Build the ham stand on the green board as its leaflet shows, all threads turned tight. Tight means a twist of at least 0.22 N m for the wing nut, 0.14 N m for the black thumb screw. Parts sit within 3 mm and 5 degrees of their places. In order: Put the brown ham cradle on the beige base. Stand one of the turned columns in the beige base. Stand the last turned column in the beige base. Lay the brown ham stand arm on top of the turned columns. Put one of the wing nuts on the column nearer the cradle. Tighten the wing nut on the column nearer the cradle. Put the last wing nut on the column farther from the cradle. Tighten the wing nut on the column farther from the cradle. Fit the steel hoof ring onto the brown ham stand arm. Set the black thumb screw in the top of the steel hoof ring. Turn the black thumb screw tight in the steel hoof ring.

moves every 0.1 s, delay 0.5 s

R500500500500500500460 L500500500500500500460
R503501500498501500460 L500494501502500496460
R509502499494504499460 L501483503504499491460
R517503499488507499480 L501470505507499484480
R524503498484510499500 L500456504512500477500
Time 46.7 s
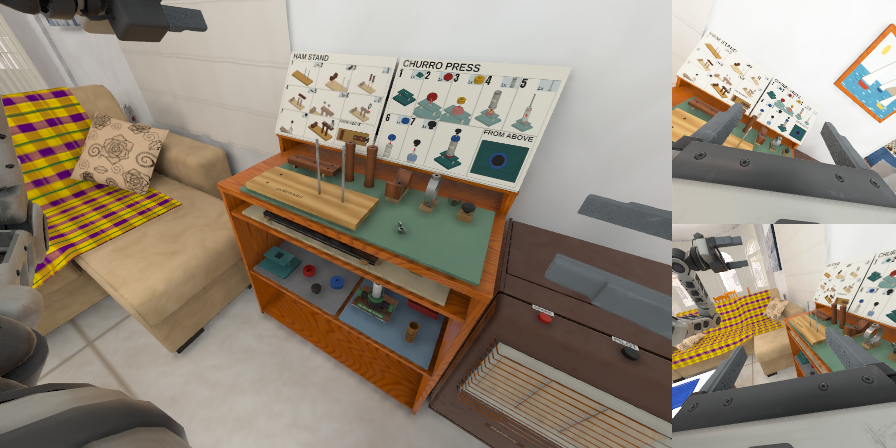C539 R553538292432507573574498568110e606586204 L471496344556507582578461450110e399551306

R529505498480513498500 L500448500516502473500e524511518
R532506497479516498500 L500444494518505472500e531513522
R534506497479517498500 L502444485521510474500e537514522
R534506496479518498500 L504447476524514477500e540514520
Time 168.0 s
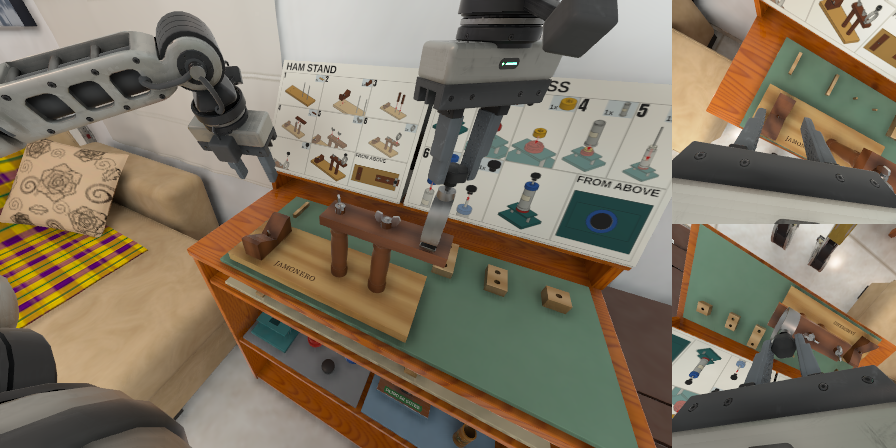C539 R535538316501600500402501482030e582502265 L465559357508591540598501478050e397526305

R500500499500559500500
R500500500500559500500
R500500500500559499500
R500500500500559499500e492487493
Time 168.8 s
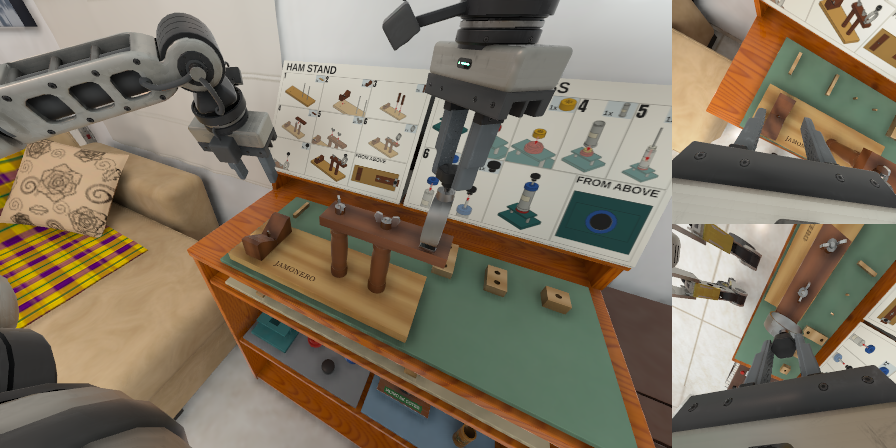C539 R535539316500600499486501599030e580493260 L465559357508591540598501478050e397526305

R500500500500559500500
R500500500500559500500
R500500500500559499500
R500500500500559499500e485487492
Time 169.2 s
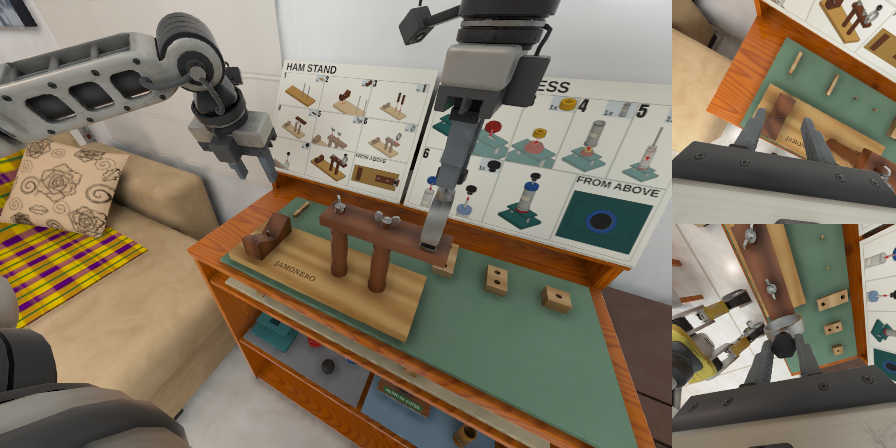C539 R535539316500600499568501573030e577488257 L465559357508591540598501478050e397526305

R500500500500559500500
R500500500500559500500
R500500500500559499500
R500500500500559499500e490496497
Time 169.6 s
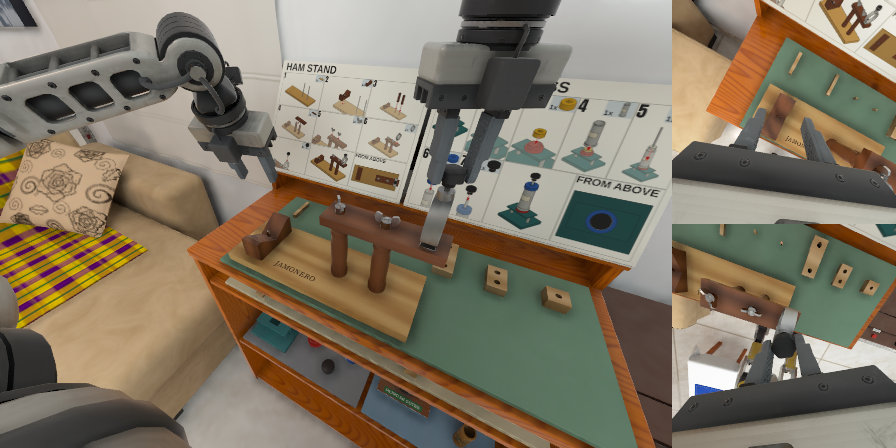C539 R535539316499600500600501494030e573484254 L465559357508591540598501478050e397526305

R501500500500559500500e498500500
R501500500500555500500
R500500500500534500500e496498499
R500500500500512499500
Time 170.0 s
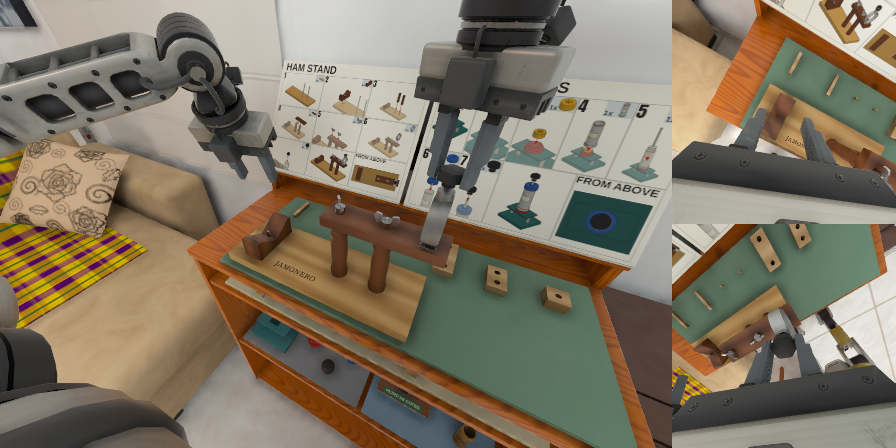C539 R535539316500600500549500413030e565478250 L465559357508591540598501478050e397526305

hold
hold
R500500500500497500512
R500500500500491500500
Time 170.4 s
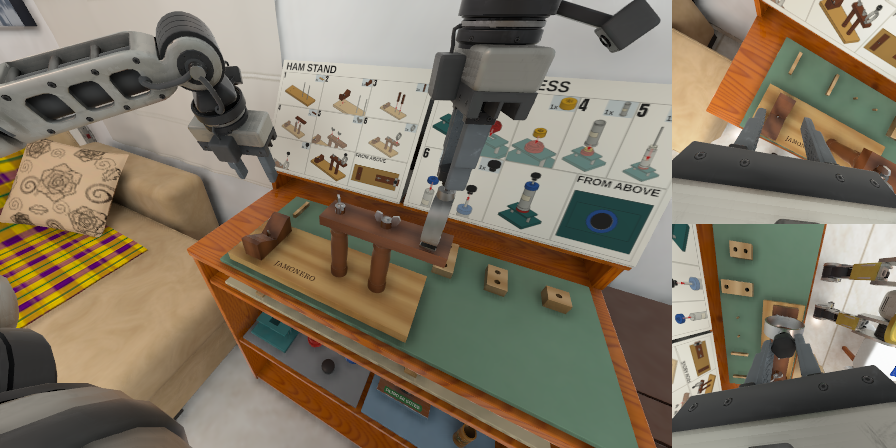C539 R535539316500600500476500403030e564477250 L465559357508591540598501478050e397525305

R500500500500472500500
R500500500499452500500
R501500500499443500500
R500500500500442500500
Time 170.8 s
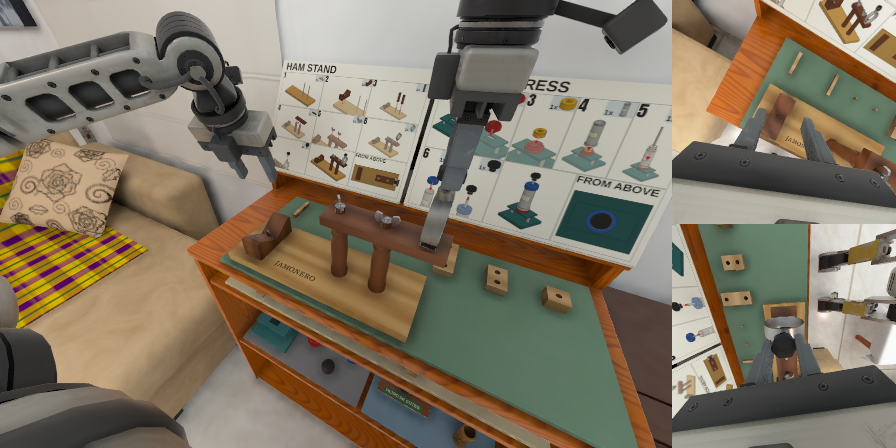C539 R535539316501600500466501406030e564477250 L465559357508591540598501478050e397525305

R500500500500442500500
R500501500500442500500e510510506
R500500500500442500500
R500500500500441500500
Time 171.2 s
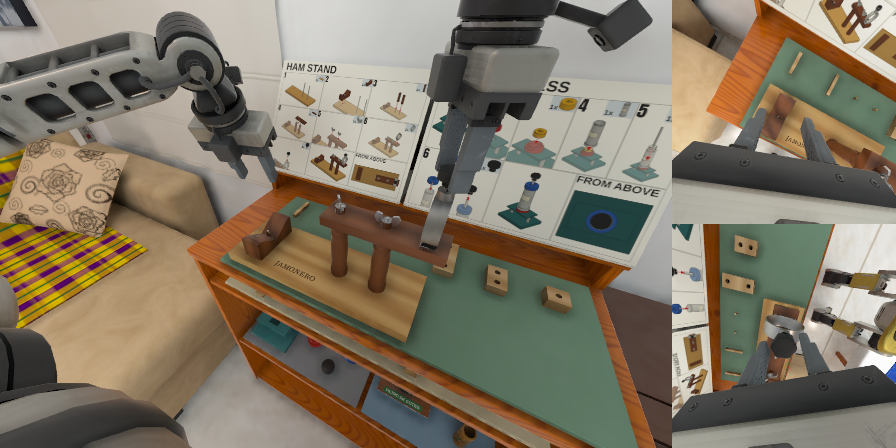C539 R535539316500600500517500401042e569480252 L465559357508591540598501478050e397525305

R500500500500442500500
R500500500500442500500
R500500500500442499500e507510506
R500501500500442499500
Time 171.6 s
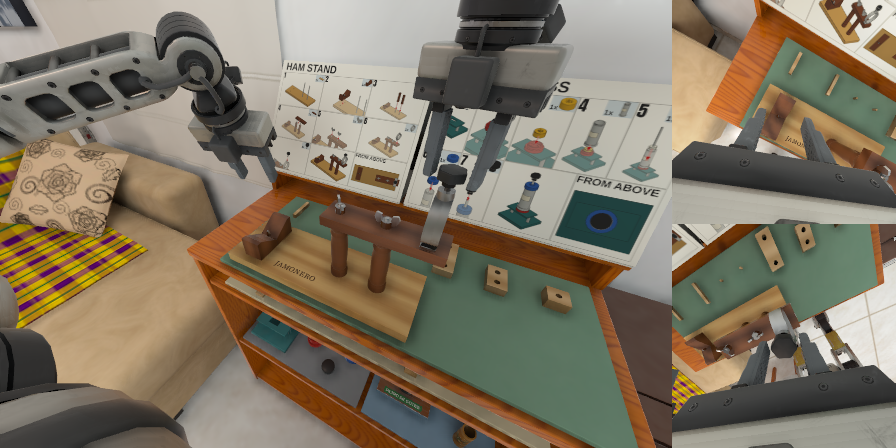C539 R535539316500600500580500441042e573484255 L465559357508591540598501478050e397525305

R500501500500441500500
R500500500499441500500
R500500500499442500500e503509505
R499500500500442500500
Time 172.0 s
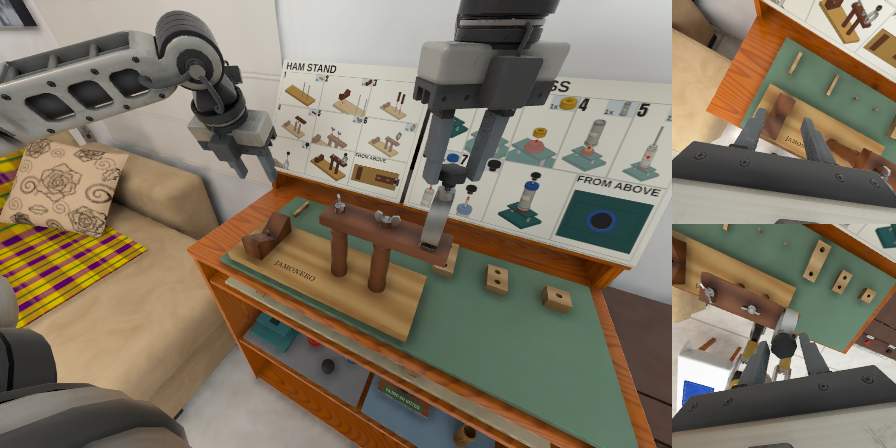C539 R535539316501600500594499534042e578490258 L465559357508591540598501478050e397525305

R500500500500442500500
R500500500500442500500
R500500500500442500500
R500500500500441500500
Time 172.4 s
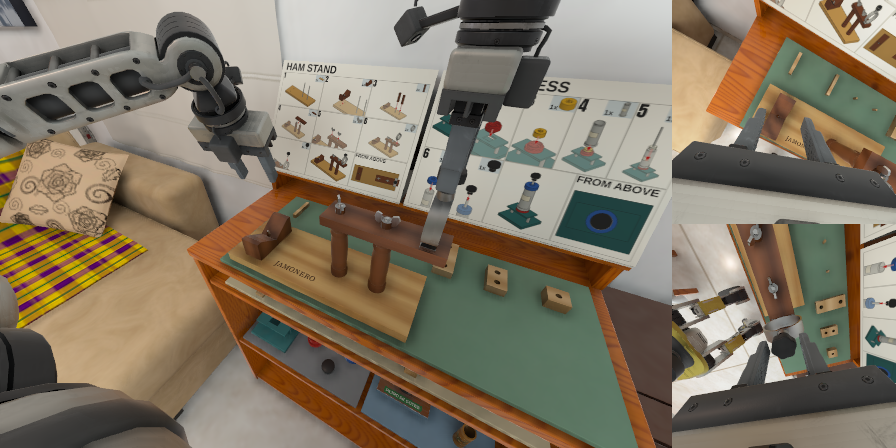C539 R535539316501600500534499594042e581495261 L465559357508591540598501478050e397526305

R500500500499441499500e500507504
R500500500499442499500e498500501
R500500500500442500500e500499499
R500500500500446500500
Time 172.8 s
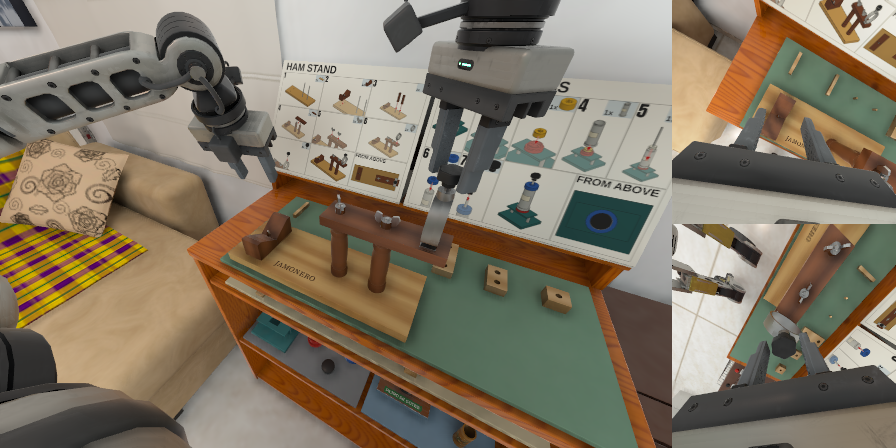C539 R535539316500600501459499591042e582499263 L465559357508591540598501478050e397526305

R500500500500466500500
R500500500500487500500
R500500500
hold
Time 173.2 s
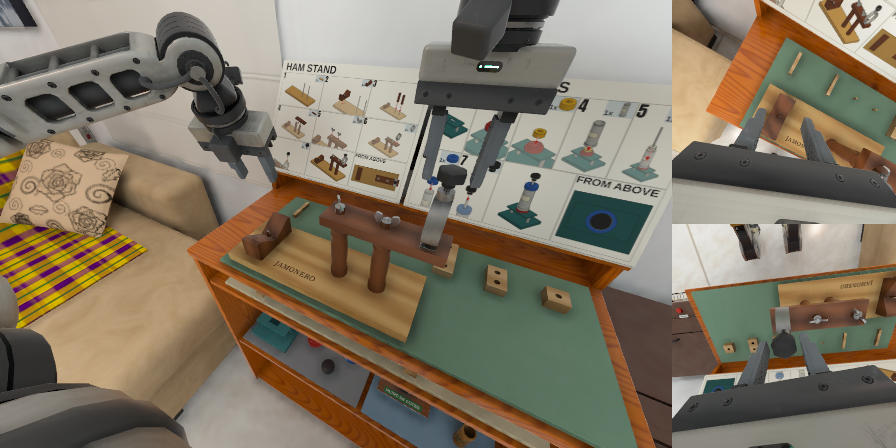C539 R535539316500600500404500527042e582502264 L465559357508591540598501478050e397526305

R500501500500501500483
hold
R500500500
hold
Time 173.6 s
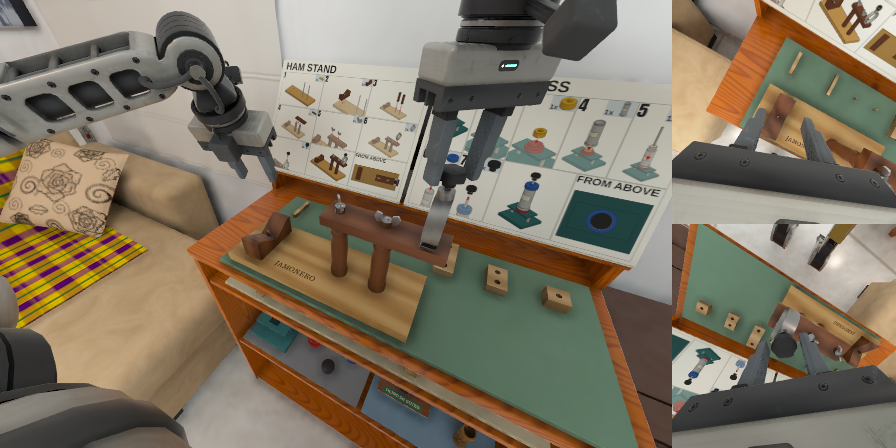C539 R535539316500600500403500475042e583503265 L465559357508591540598501478050e397525305

R500500500500504500500
R500500500500524500500
R500500500500546500500e498490496
R500500500500557500500
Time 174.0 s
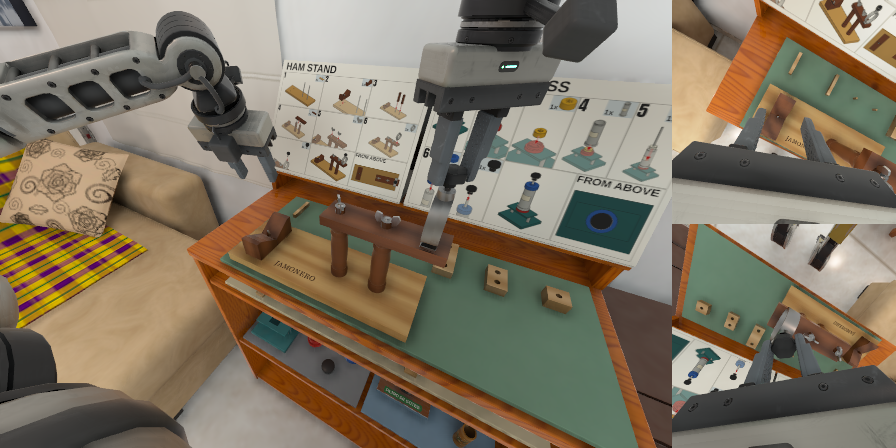C539 R535539316500600500403500476030e583503265 L465559357508591540598501478050e397525305

R500500500500559500500
R500500500500559500500
R500500500500559500500e497489494
R500500500500559500500
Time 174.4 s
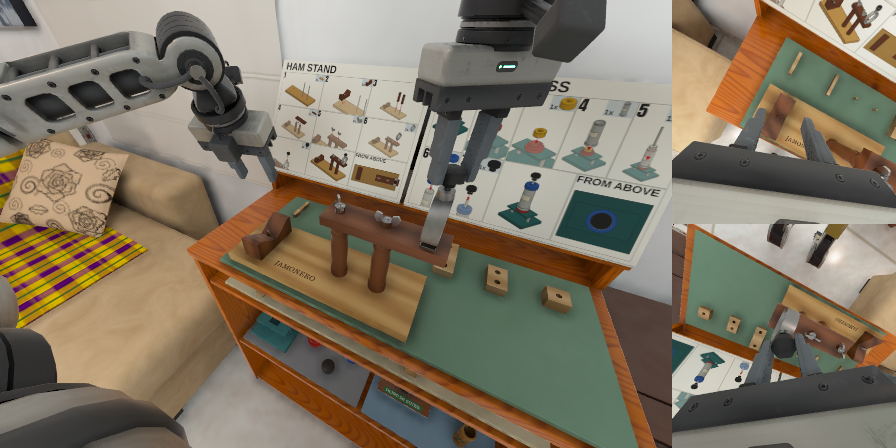C539 R535539316500600500400500490030e583503265 L465559357508591540598501478050e397525305

R500500500500559501500
R500500500500559501500e496488493
R500500500500559500500
R500500500500559500500
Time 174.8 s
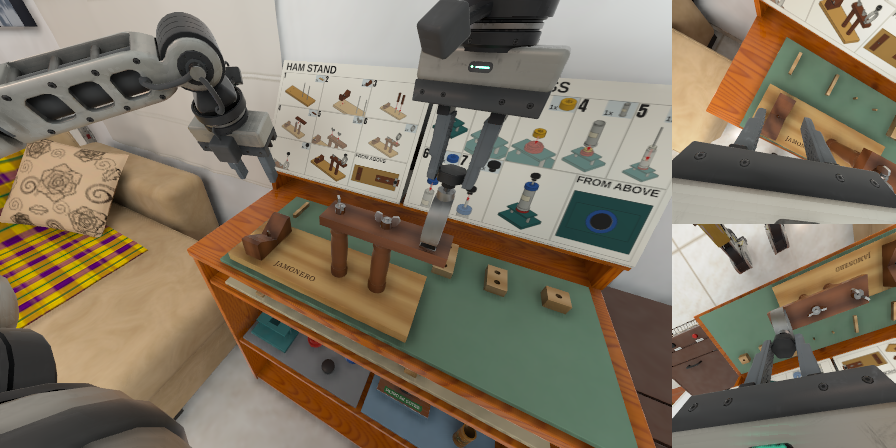C539 R535539316500600500428500569030e582498263 L465559357508591540598501478050e397526305

R500500500500559500500
R500500500500559500500e491486492
R500500500500559500500
R500500500500559500500
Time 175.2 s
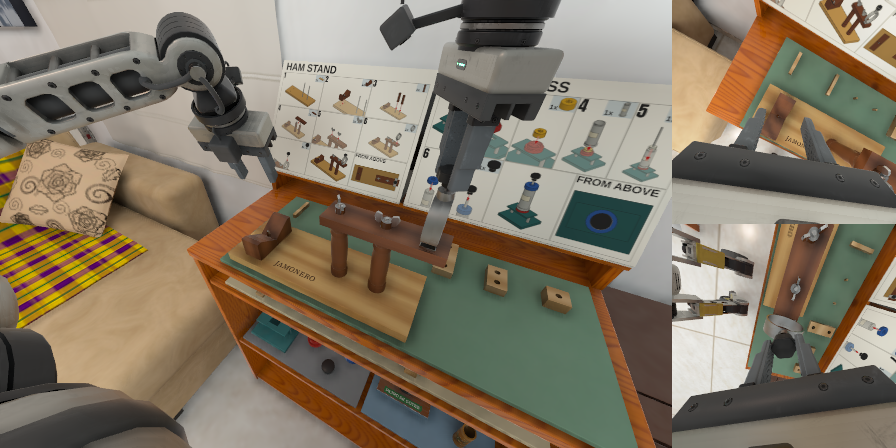C539 R535539316500600500519500598030e579492259 L465559357508591540598501478050e397526305

R500500500500559500500
R500500500500559500500e487487492
R500500500500559500500
R500500500500559500500
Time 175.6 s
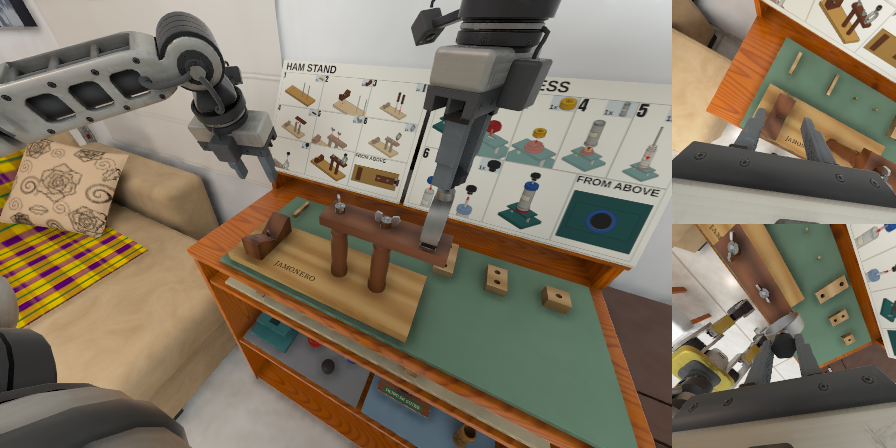C539 R535539316500600500582500557030e577488257 L465559357508591540598501478050e397525305

R500500500500559500500
R500500500500559500500
R500500500500559500500
R500500500500559500500e494497498
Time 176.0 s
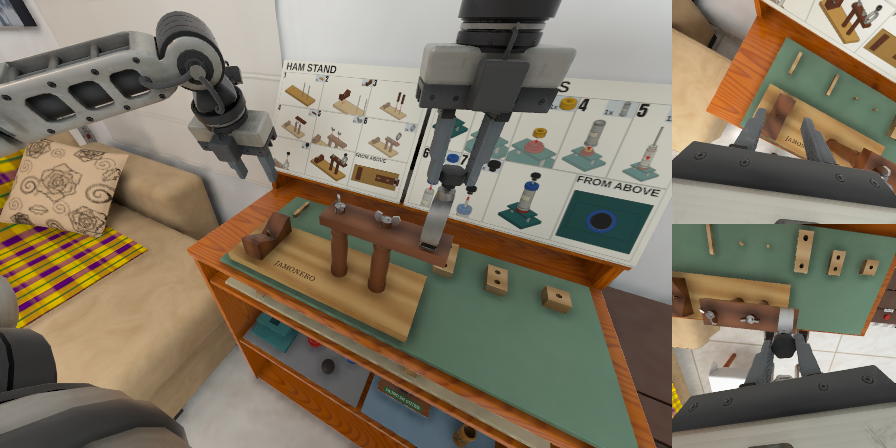C539 R535539316500600501596500472030e573483254 L465559357508591540598501478050e397525305

R500500500500555500500
R500500500500534500500
R500500500500512500500
R500500500500502500500
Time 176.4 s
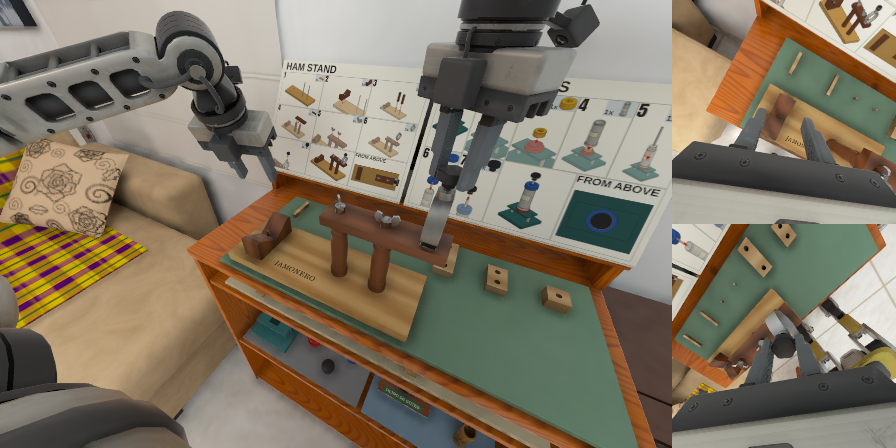C539 R535539316500600501529500404030e565477250 L465559357508591540598501478050e397525305

hold
R500500500500500500512
R500500500500497500500
R500500500500491500500
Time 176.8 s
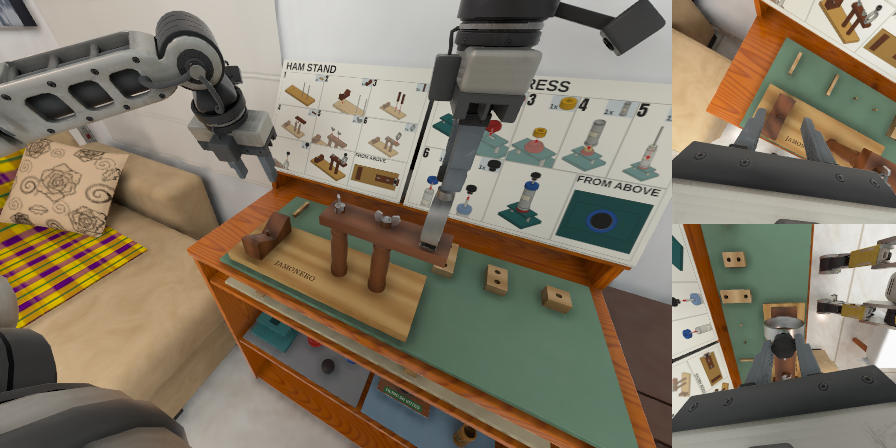C539 R535539316500600500468500405030e563477250 L465559357508591540598501478050e397525305

R500500500500472500500
R500500500500452500500
R500500500500443500500
R500500500500442500500
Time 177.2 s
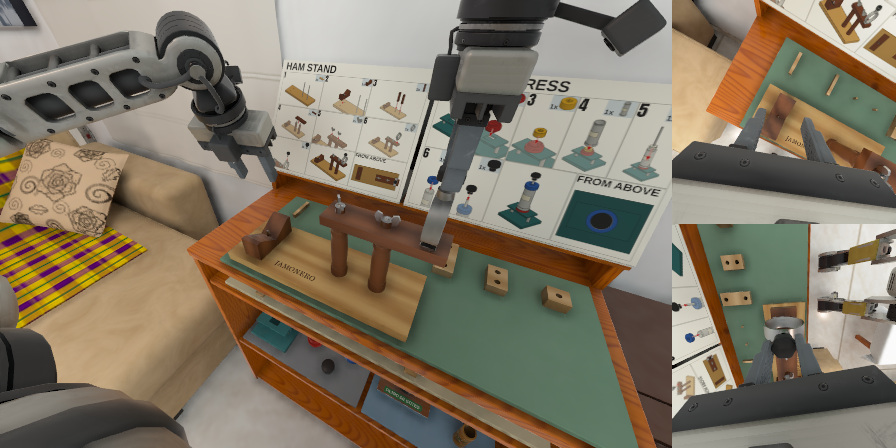C539 R535539316500600500466500406043e563477250 L465559357508591540598501478050e397525305

R500500500500442500500
R500500500500442500500
R500500500500442500500
R500500500500441500500
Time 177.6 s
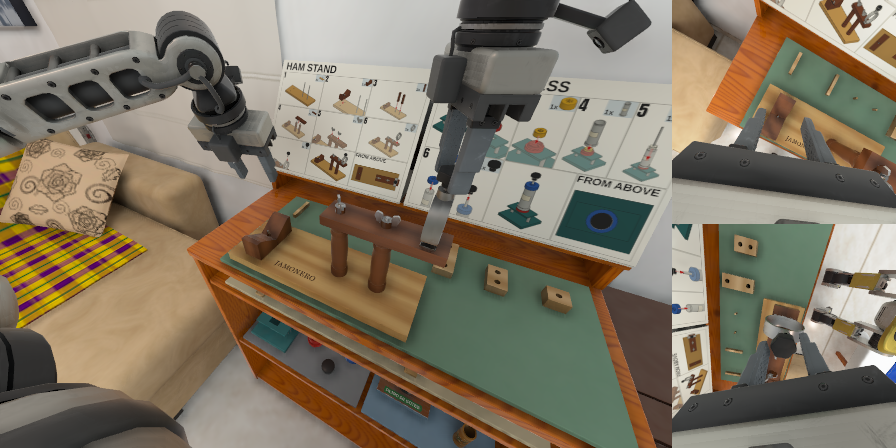C539 R535539316500600500506500400042e567479251 L465559357508591540598501478050e397525305

R500500500500441500500e507510507
R500500500500442499500
R500500500500442499500
R500501500499442500500
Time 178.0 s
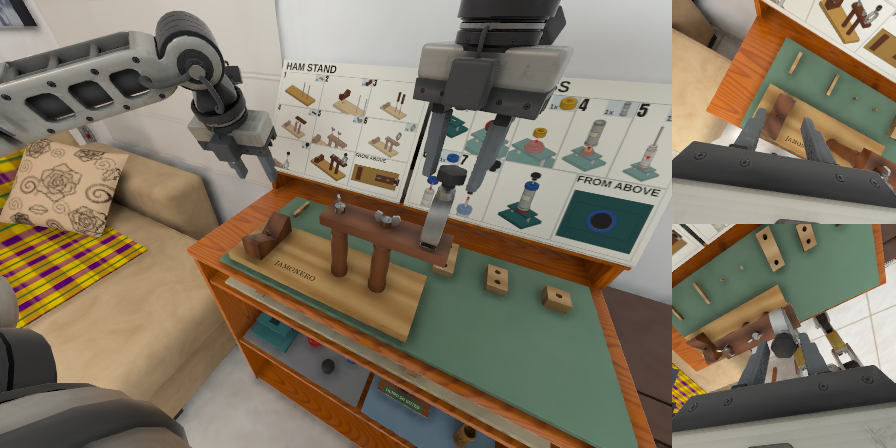C539 R535539316500600500580500441042e574484255 L465559357508591540598501478050e397525305

R501501500499442500500
R500500500500441500500e505510505
R500500500500441500500
R500500500500442500500
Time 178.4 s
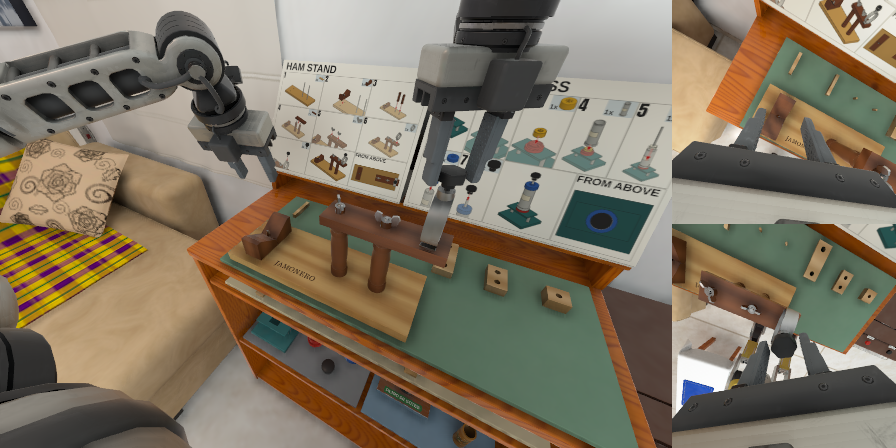C539 R535539316500600500597500524042e578489258 L465559357508591540598501478050e397525305

R500500500500442500500
R500500500500442500500
R500500500499442500500e501508505
R500500500499441500500
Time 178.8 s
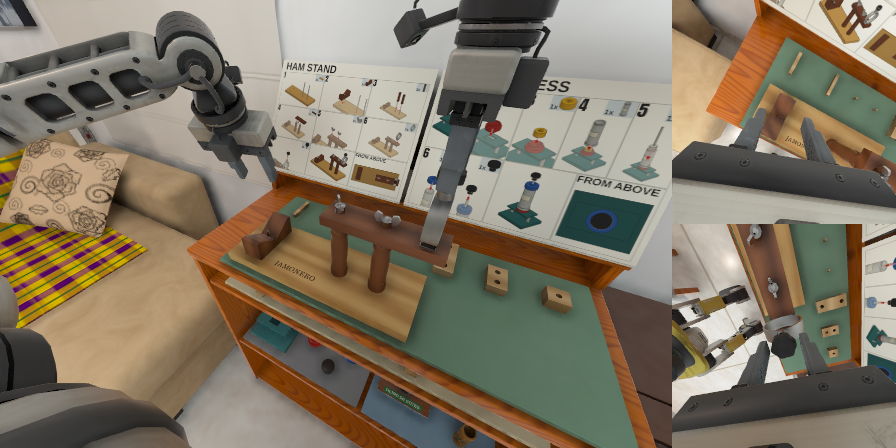C539 R535539316501600500544500590042e580494261 L465559357508591540598501478050e397525305

R499500500500441500500
R499501500500441500500e500503501
R500500500500442500500e499498500
R500500500500446499500
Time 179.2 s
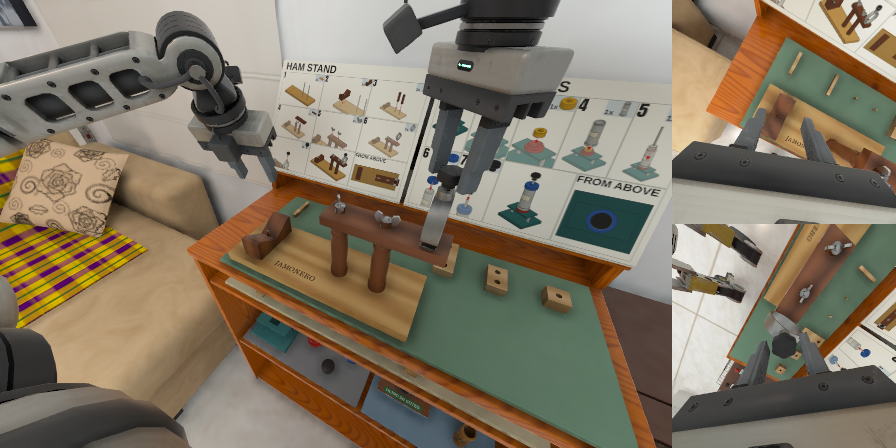C539 R535539316501600501459500591042e582500263 L465559357508591540598501478050e397525305

R500500500500466500500
R500500500500487500500
hold
R500500500
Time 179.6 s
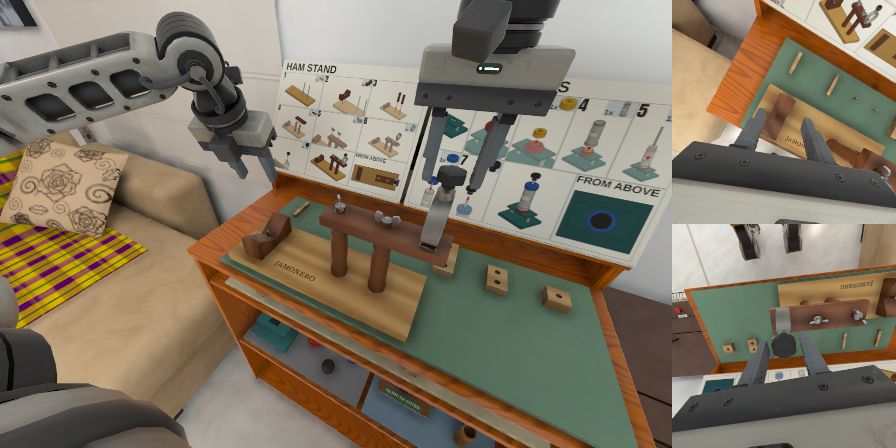C539 R535539316500600500401500516042e583502264 L465559357508591540598501478050e397525305

R500500500500501500483
hold
hold
hold
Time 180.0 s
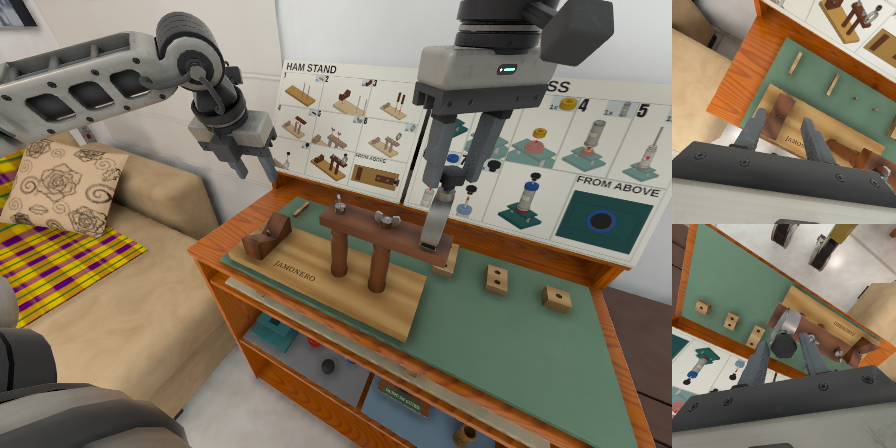C539 R535539316500600500403500475042e583503265 L465559357508591540598501478050e397525305

R500500500500504500500
R500500500500524500500
R500500500500547500500e499491495
R500500500500557501500
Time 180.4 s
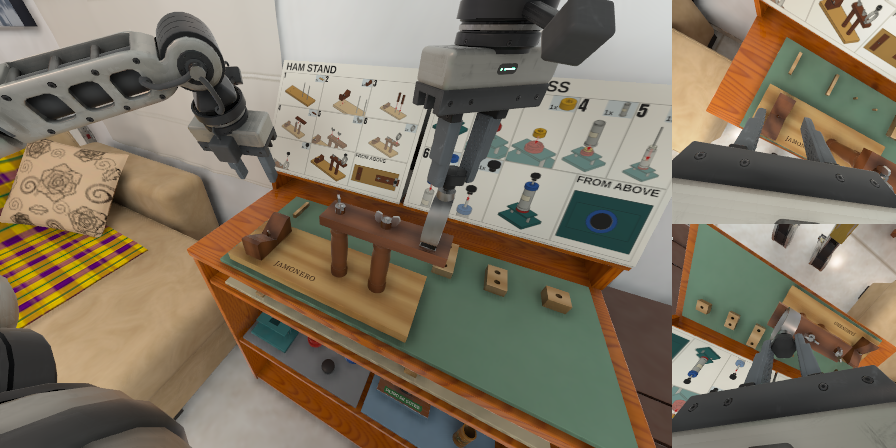C539 R535539316501600501403501475030e583503265 L465559357508591540598501478050e397525305

R500500500500559501500
R500500500501559501500
R500500500501559500500e497488493
R500500501501559500500
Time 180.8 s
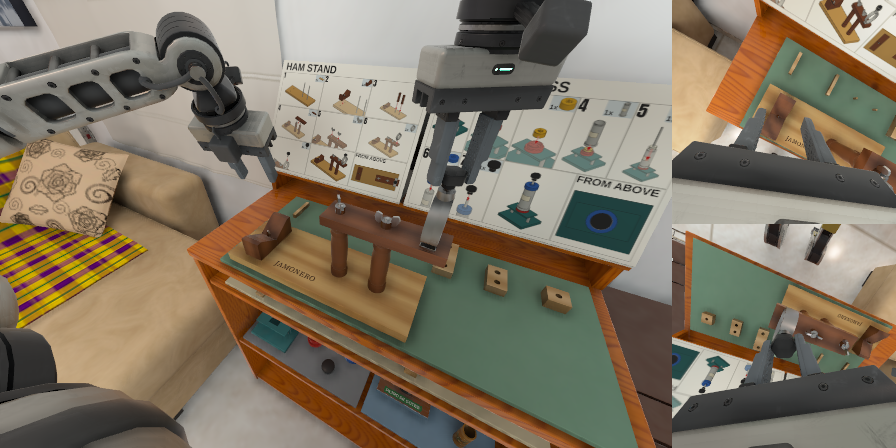C539 R535539316501600501400501499030e583503265 L465559357508591540598501478050e397526305

R499500501501559501500
R500500501501559501500e497488493
R500500501501559500500
R500500501501559500500
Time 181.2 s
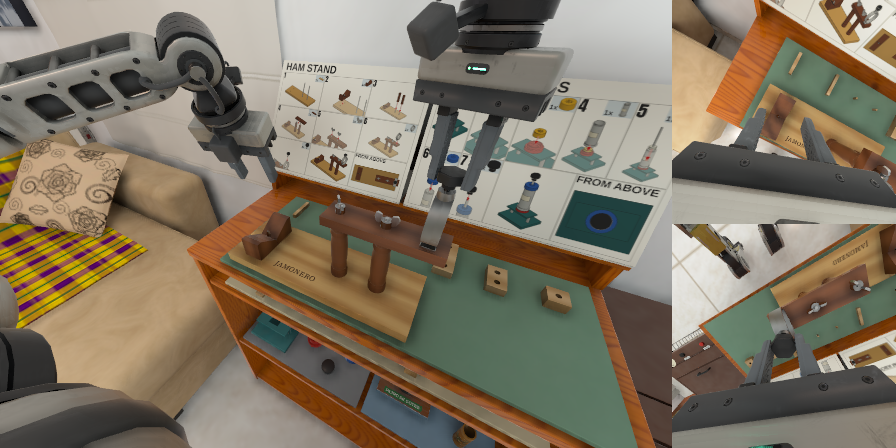C539 R535539316500600500436500577030e582499263 L465559357508591540598501478050e397525305

R500500501501559500500e494487492
R500500500501559500500
R500500500501559499500
R500500500501559499500
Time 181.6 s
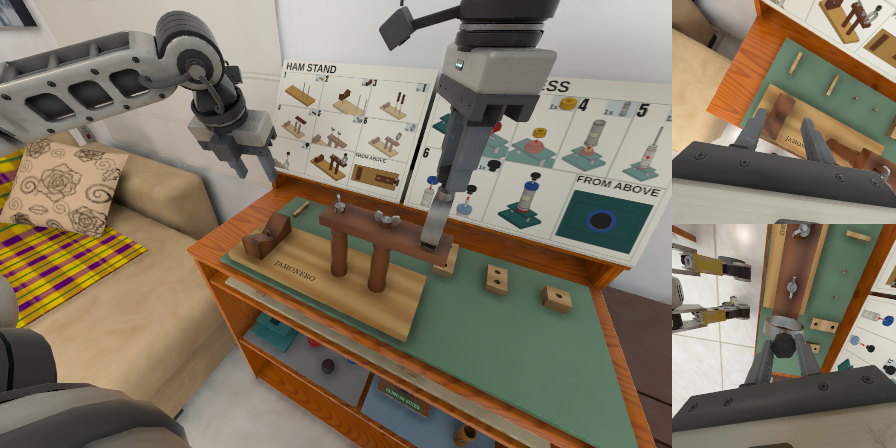C539 R535539316500600500519500598030e580494260 L465559357508591540598501478050e397526305

R501500500501560500500e488486491
R501500500501559500500
R500500500500559499500
R500500500500559499500
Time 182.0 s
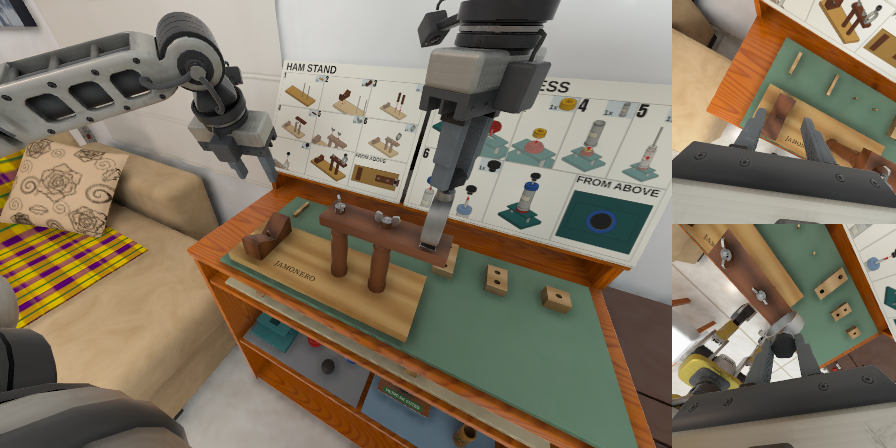C539 R535539316500600500593500538030e577487257 L465559357508591540598501478050e397525305

R500500500500559500500e483487493
R501500500500559500500
R500500500500559500500e486492495
R500500500500559500500e494497498
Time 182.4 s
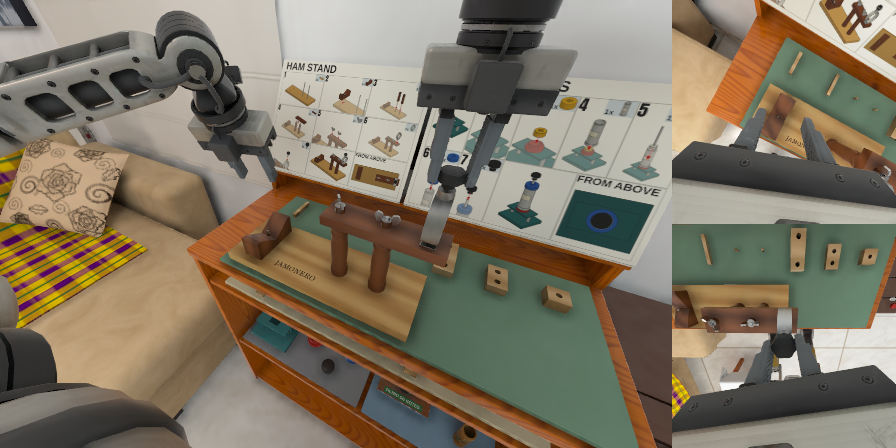C539 R535539316500600501588500452030e572482253 L465559357508591540598501478050e397525305

R500500500500555500500e497499499
R500500500500535501500
hold
hold
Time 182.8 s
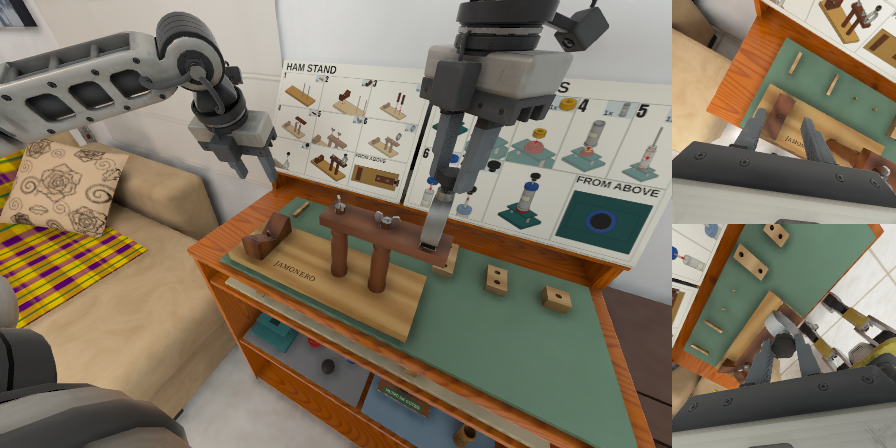C539 R535540316501600501529501404030e566478251 L465559357508591540598501478050e397525305

R500500500500500500500
hold
R500500500500499500512
R500500500500497500500
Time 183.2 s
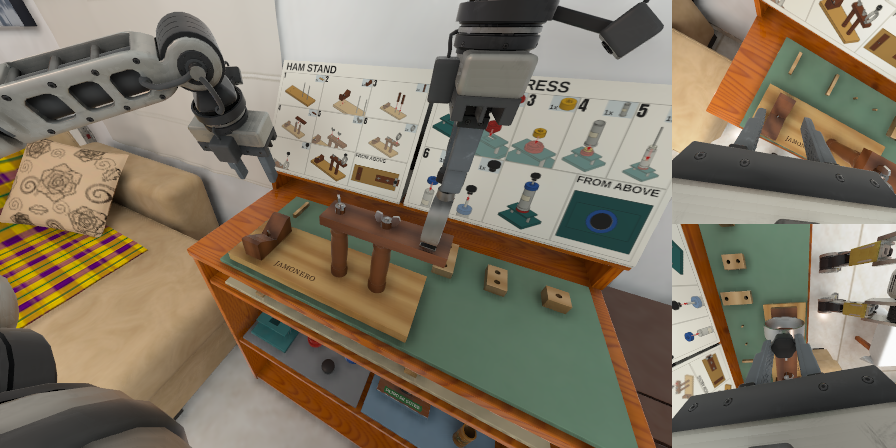C539 R535540316500600501466501406030e564477250 L465559357508591540598501478050e397526305

R500500500500491500500
R500500500500472500500
R500500500500452500500
R500500500500444499500
R500501500500442499500
R500500500499442500500
